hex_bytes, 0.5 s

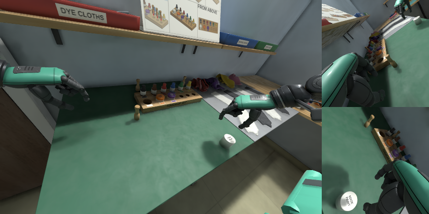R 323 256 286, 3 100 7, -88 -1 47, 39, tips 15 10 124, 15 84 125, 7 43 74, -10 41 66, -21 39 60. L -219 239 265, 36 90 24, -75 43 -50, 21, tips 15 -22 124, 15 -71 125, 6 -44 75, -10 -40 66, -22 -39 59. Base. Head -28 20. Camera 1106, 11 62 77, 98 -17 0

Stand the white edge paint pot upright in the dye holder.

8B96E692681B82880B970800800800800800800800800800800800800800800800800800800800800800C89800800800800800800800800800800800800800800800800800800800800
